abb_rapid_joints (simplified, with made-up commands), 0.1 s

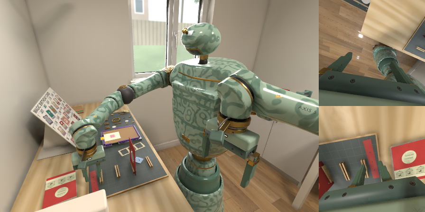R joints 88 1 -91 43 -126 97 -70, 615 -48 50, 0 1 -100, 99 -12 0, 37. L joints 106 79 -77 135 153 -130 105, 336 319 250, -1 0 -100, -1 -100 0, 110. Torso joints 289. Base. Camera 657 483 555, -52 -76 -39, -83 56 1
T_ROB_R: MoveAbsJ [88.2,1.0,-90.8,42.6,-126.1,97.1,-70.5], v10, fine, tool0;
T_ROB_R: g_MoveTo 36.7;
T_ROB_L: MoveAbsJ [106.5,78.6,-76.8,134.8,152.9,-129.8,104.8], v10, fine, tool0;
T_ROB_L: g_MoveTo 110.0;
Set_torso [288.7];
Set_base [0.0,0.0,0.0];

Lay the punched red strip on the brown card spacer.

T_ROB_R: MoveAbsJ [88.2,1.8,-90.7,43.8,-126.1,97.1,-70.1], v200, fine, tool0;
T_ROB_L: MoveAbsJ [106.9,78.0,-76.9,135.1,153.4,-130.0,105.8], v200, fine, tool0;
Set_base [4.7,25.3,0.0];
